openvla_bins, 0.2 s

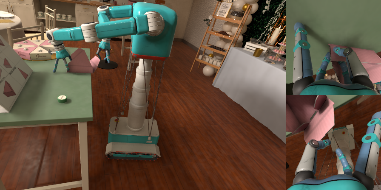R -293 -267 1243, -27 86 44, 77 -8 63, 22, tips 0 -18 123, 95 0 109, 0 18 123, -96 0 109. L -500 -182 1131, 11 82 56, -48 -45 75, 9, tips 0 9 124, 83 0 119, 0 -13 126, -16 0 123. Base. Camera 1346, 15 -84 -52

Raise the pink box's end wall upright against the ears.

120 131 123 120 121 137 44 128 128 128 128 128 128 128 128 128 128 128 128 128 128 128 128 128 128 0 128 128 128 128 128 128 128 128 128 128 128 128 128 128 128
